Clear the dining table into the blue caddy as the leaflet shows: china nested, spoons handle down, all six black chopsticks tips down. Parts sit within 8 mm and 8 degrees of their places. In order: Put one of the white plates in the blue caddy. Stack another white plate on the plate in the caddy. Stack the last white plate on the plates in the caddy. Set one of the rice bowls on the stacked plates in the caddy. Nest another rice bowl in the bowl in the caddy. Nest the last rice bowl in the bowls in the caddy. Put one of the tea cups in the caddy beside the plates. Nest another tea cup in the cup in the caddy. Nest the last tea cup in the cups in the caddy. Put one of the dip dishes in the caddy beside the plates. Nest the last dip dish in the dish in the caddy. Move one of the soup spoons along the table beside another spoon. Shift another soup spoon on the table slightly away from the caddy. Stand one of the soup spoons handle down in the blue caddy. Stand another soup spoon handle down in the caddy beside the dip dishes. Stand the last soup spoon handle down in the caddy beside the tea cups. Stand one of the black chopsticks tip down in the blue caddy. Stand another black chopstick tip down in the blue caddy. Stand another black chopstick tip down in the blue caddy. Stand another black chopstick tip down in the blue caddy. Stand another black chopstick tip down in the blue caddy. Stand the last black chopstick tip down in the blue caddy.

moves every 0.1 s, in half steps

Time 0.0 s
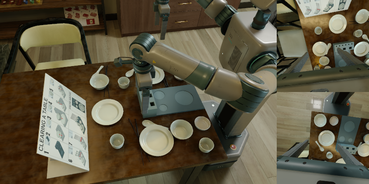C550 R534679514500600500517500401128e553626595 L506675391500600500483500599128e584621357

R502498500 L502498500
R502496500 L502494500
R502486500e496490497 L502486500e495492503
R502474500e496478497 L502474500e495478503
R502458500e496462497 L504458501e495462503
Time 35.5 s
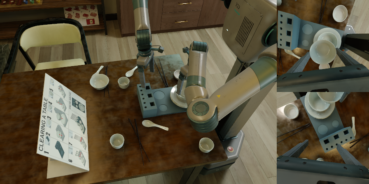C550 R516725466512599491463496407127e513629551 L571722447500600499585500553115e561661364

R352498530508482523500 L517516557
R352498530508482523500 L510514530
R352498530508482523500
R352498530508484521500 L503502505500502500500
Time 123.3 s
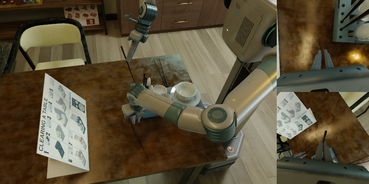C550 R492693468464591480537534587005e519592557 L500740404498599510593498538014e568648348

R546470455525470530500e487484417 L489534482460494488500
R547472453525468530500e491478404 L493536488473496492500
R549476454526468531500e495470396 L498530493
R549478452526470531500e497472389
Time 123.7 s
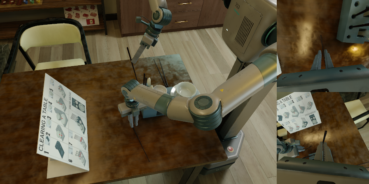C550 R499689461452586485516526595005e517588543 L499745401504600493591499540014e561648358

R547480451526470531500e503474384 L502508499498500501500
R547482451525470530500e507474381
R547486451525470530500
R548488451524470532500
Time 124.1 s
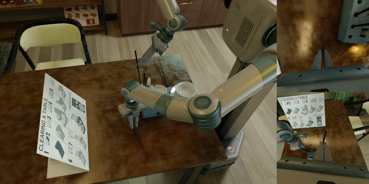C550 R506686453440579487497513599005e518583524 L499747401503600492591500540014e560649358

R543494458523472528500
R532506468517478522500
R523512480511486514500
hold
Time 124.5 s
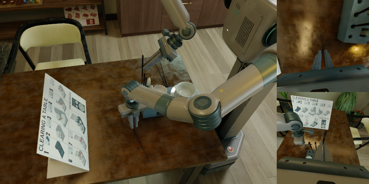C550 R511687447432572487483501599005e520584509 L499747401503600492591500540014e560649358

hold
hold
hold
hold
hold
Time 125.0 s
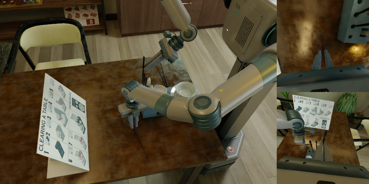C550 R512687447431571487482500598005e520584507 L499747401503600492591500540014e560649358

hold
R501500504
hold
hold
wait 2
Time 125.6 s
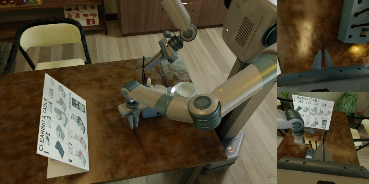C550 R512688447431571487482501598005e520585508 L499747401503600492591500540014e560649358

R502518501
R502540501e483554495
R502562501e474584497
R502572501
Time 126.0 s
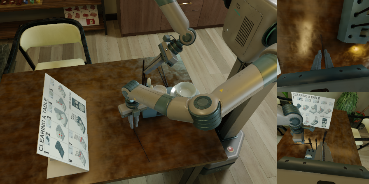C550 R512694447431571487482500598005e518591507 L499747401503600492591500540014e560649358

R501572502
R502564501499500502500e482584497
R504552501e484580504
R504542501e487572509
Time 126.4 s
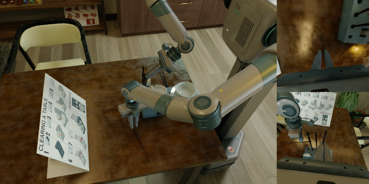C550 R512704447431571487482500598005e515604506 L499747401503600492591500540014e560649358

R501526502e491546510
Re496526507
hold
R502500501500500500512
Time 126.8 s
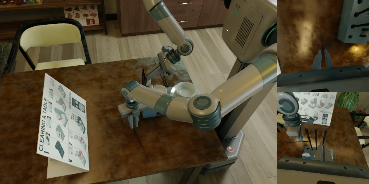C550 R512707447431571487482500598005e514609507 L499747401503600492591500540014e560649358

hold
hold
hold
R505498504
R521494506
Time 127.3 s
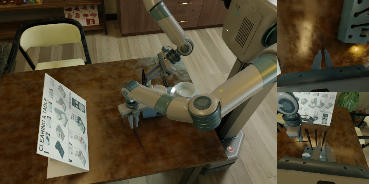C550 R512707447431571487482500598017e514610507 L499747401503600492591500540014e560649358

R541490510
R561482513502498499500
R572476519505496497500e507492477
R566486530513488491500e504480493
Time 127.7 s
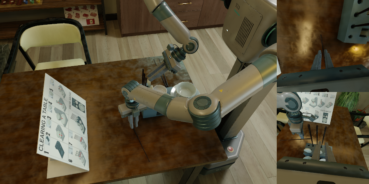C550 R518706448431571487481500598017e514610505 L499747401503600492591500540014e560649358

R553502540518480487500e500472515
R538520549526472481500
R531530553529470479500
R526534553531468478500
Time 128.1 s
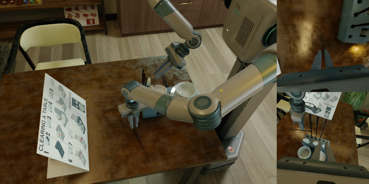C550 R526706454438577487470491595017e514606507 L499747401503600492591500540014e560649358

R526534553532468476500
R526534555532468476500e491498560
R526536555532468476500e487510567
R526536555530466475500e486526575
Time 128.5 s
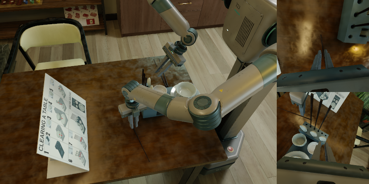C550 R530713463451587493450479584017e513604515 L499747401503600492591500540014e560649358

R524536555530466475497e492528564
R526534555530466477500e491540566
R524532555531468478500e493534552
R525532557531468478500e495530544
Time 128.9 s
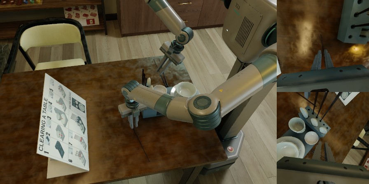C550 R534718472463593500433473569014e512610525 L499747401503600492591500540014e560649358

R523532557531468478500e497534541
R525532557531466478500e497528530
R523532557532468476500e497534530
R523532557532468476500e496534528
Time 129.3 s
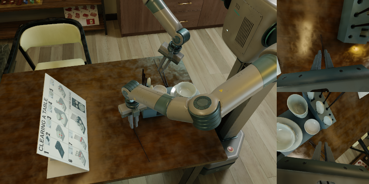C550 R537723480472596510420472553014e511614530 L499747401503600492591500540014e560649358

R523532557532468476500e496532522
R523532559530466477500e499544525
R523530559531466478500e497546516
R524530559531468478500e498538506
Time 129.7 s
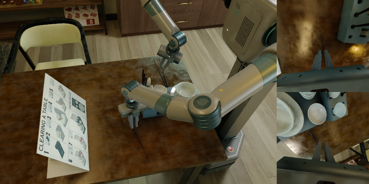C550 R540729490483596524408476530014e511621534 L499747401503600492591500540014e560649358

R521528558531468478500e500542506
R521528558531468478500e501546504
R521528558531468478500e501548504
R521528558531466478500e503558503
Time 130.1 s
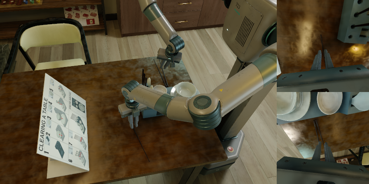C550 R543734499489592537402484509014e511628534 L499747401503600492591500540014e560649358

R521530558531468478500e504558501
R517538555529470479500e506558495
R517546549526474481500e507564498
R511548532518480487500e510568501
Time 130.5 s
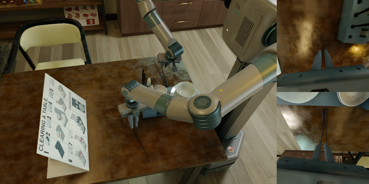C550 R546740508492586550401496491014e512637534 L499747401503600492591500540014e560649358

R509542519e510560507
R504528509e508540507
Re504520507
hold
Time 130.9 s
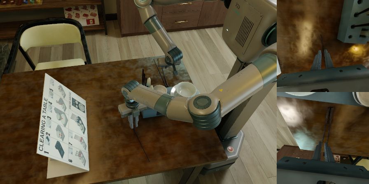C550 R546745511492584554401500485014e513645535 L499747401503600492591500540014e560649358

hold
hold
R502512499
R502524499
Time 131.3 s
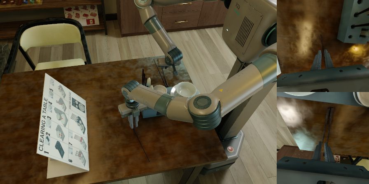C550 R546746510492584554401500485014e513645535 L499747401503600492591500540014e560649358

R502534499
R502538499
R502536499
R502530501
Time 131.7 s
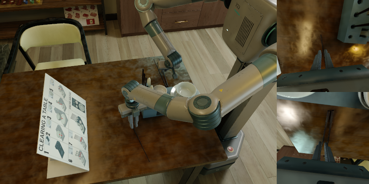C550 R547752510492584554401500485014e514649534 L499747401503600492591500540014e560649358

R502518501
hold
hold
R502500501500500500486
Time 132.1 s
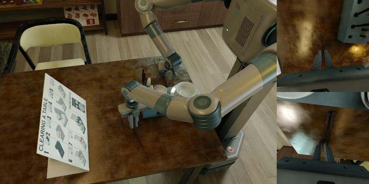C550 R547754510492584554401500485014e514651534 L499747401503600492591500540014e560649358

hold
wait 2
R502494499
R507478496
R514456489
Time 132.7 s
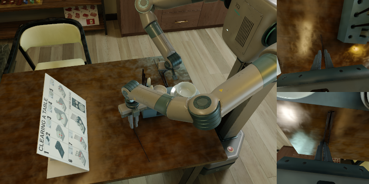C550 R547753510492584554401500485004e514651534 L499747401503600492591500540014e560649358

R510422480494500500500
R500396471484500497500
R482388461472498496500
R470392452460498493500e495398582
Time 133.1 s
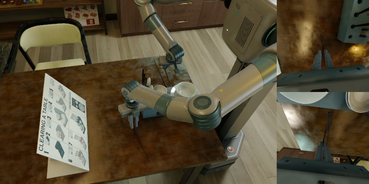C550 R547742507492587549401499485004e512641537 L499747401503600492591500540014e560649358

R462402445454498493500e503404599
R457408440450500492500e512414610
R456414437448500491500
R454418437448498491500
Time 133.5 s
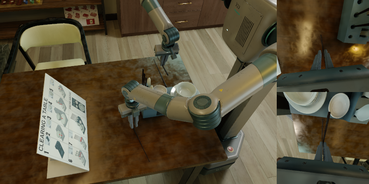C550 R540725497497597523401500485004e513627553 L499747401503600492591500541014e560649358

R454424437448498493500
R454428437446498493500
R454434437446500493500
R454438437446500491500
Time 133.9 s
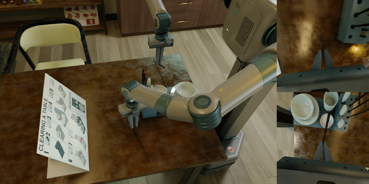C550 R534715488501600499401501484004e518622570 L499747401503600492591500540014e560649358

R454442435448500493500
R454446435448498493500e533512566 Le496502505
R454452435446498493500e531520557
R454456437446498493500
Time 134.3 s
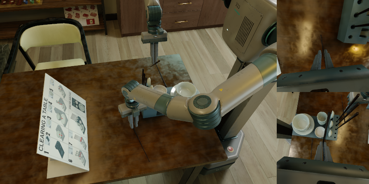C550 R526705476507594468402501483004e523623581 L499747401503600492591500540014e560649358

R454462437446500493500
R453464439446500493500
R453472439446500493500
R453476439446500493500
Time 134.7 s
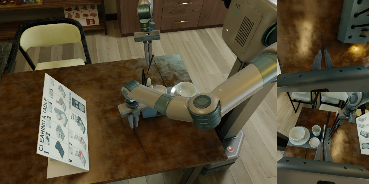C550 R519700468511583445402501482004e527630587 L499747401503600492591500540014e560649358

R453482440448500493500
R454488443448500493500
R463502454458502494500
R474514467470502497500
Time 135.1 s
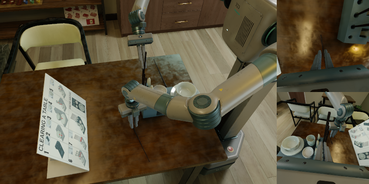C550 R512698458515564424402501481004e530642588 L499747401503600492591500540014e560649358

R487514482482502499500
R495508490
hold
hold
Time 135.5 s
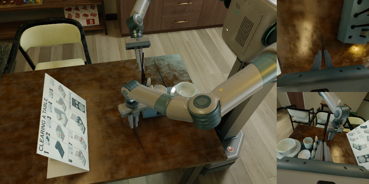C550 R509700455515555418402500482004e531647588 L499747401503600492591500540014e560649358

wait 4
R505498497
hold
hold
hold
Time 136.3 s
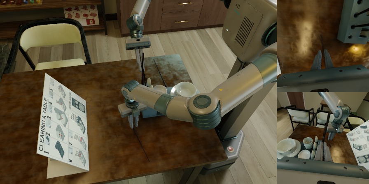C550 R509700455515555418402500482004e531647588 L499747401503600492591500540014e560649358

R501510498 L502504499
R500524500 L502508499
R500544500 L502514499
R502556501 L502514499
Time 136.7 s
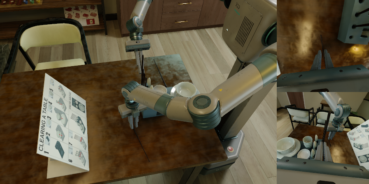C550 R509705455515555418402500482004e531649587 L499748401503600492591500541014e560650359

R502560499 L504516499
R502560499e502532486 L503516497
R502554499 L503518497
R502548501 L503518497
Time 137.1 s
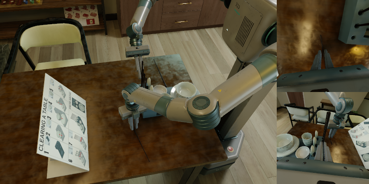C550 R509714455515555418402500481004e532654586 L499751401503600492591500541014e561651359

R502540501 L502516499
R502532499 L502516499
R502520499 L502512501
L504512501
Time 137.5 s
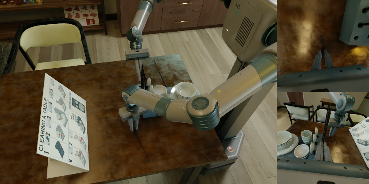C550 R509719455515555418402500482004e532658585 L499754401503600492591500540014e561653360

L502510501
L502508499
L502504499
hold
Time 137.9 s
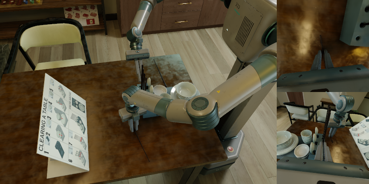C550 R509720455515555418402500482004e532658585 L499755401503600492591500540014e561654361

hold
R502498499500500500513 L502498501500500500486
hold
hold
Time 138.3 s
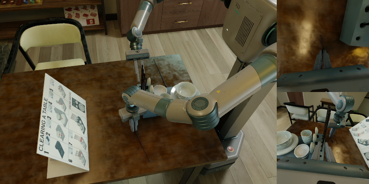C550 R509720455515555418402500482017e532658585 L499755401503600492591500540005e561654361

hold
R501496511 L502486499
R498492529 L502466499
R494484548 L504438501504502501500
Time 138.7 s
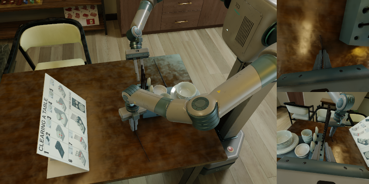C550 R508719457515555418402500482017e533658586 L499753401503600492591500540005e561653360

R494476563502500501500 L507414506512502503500
R505480568510498503500 L511404514523504507500e523456444
R525496564524498505500 L512410522535504510500
R544514557536498506500 L517422526544506513500
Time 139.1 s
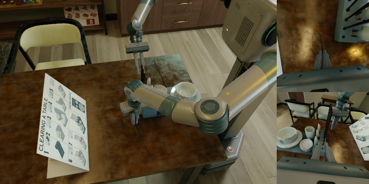C550 R509717467515559420402499481017e536653593 L500741403500600501592499539005e564647352

R554530549543498508500 L519428528548506514500
R560538545547496510500e476440491 L519432528552506515500
R562542543549496510500e472448481 L518432530552506513500
R564542544551496511500 L519432528552506513500
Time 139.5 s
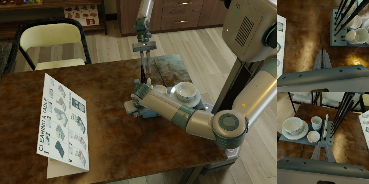C550 R519723475513579440402499479017e534644593 L503728408492595531594496535005e575647340

R562542545550496513500 L521430529552506515500
R562540545550496513497 L521428529552506515500
R562540545550498513500 L521428529552506515500
R562538545550498513500 L519426528552506515500
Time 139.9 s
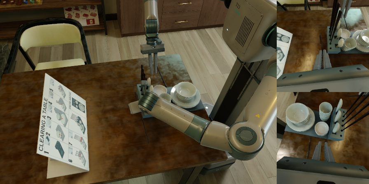C550 R529730482508593463403499477014e530641588 L506717413486582556595495530005e586650331

R562538545549498510500e459502434 L519426528552506515500
R561538547549496510500e456506421 L521426529552506515500e555538476
R561536547549496510500 L521426527552506515500
R557540546549496512500 L522424525552506515500
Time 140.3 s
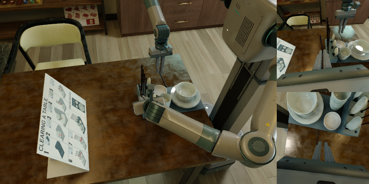C550 R538737489502599489403500475014e523642578 L508706417482562577597495526005e595656327

R553548540545498511500 L522424525552506515500
R543552531535498508500 L522422525552506515500
R527548520 L522422525552506515500
R515536513512498501500 L522424525552506515500
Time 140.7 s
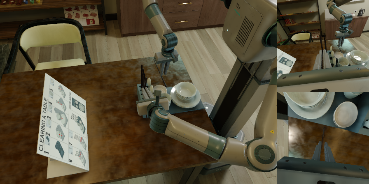C550 R544744494498600506403500474014e520648565 L511696421481540590597497522005e602664326

L522426523552506515500e528562519
R505510504502500501500 L521440521546504513500
L516464515535504510500
L512484510523502507500
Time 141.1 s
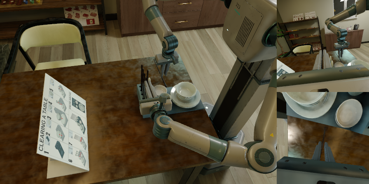C550 R545747495498600509404500474014e519650564 L514686424481514597598499519005e607673329

L507496506
hold
hold
hold
hold
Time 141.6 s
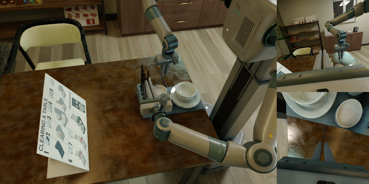C550 R545747494498600508403500474014e520650563 L515686424482510598598500518005e608676330

hold
R499498502
R499498504 L503500503
hold
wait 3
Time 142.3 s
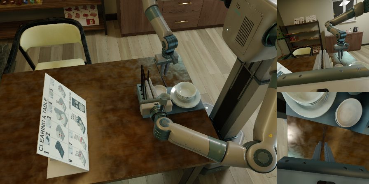C550 R544747495498600508403500474014e520650564 L515686424482510598598500518005e608676330

R502506501 L502518501
R502512501 L502538501
R502516501 L501562502499500502500
R501518502 L499572502
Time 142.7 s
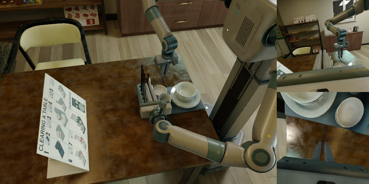C550 R544748495498600508403500474014e520651564 L515692424482510598598500518005e608679332

R503520503 L501572502e496530522
R503522503 L501564502
R504522501e500510492 L502554501
R502520501 L502544501
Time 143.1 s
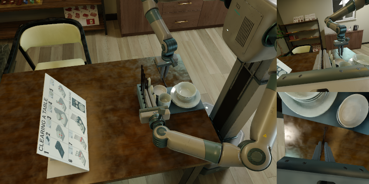C550 R545752495498600509403500474014e520653564 L515703424482510598598500518005e608683335

R500518500 L502528501
R502514501
R502512501 L501504502
R502510501
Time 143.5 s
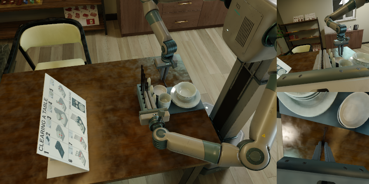C550 R545755495498600508403500474014e520654563 L515706425482510598598500518005e608685336

R502508501
hold
hold
R501500502500500500486 L502498501500500500512
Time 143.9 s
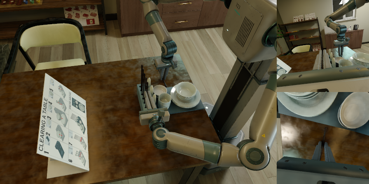C550 R545756495498600508403500474014e521655563 L515706425482510598598500518008e608685336

hold
hold
R502498501
hold
hold
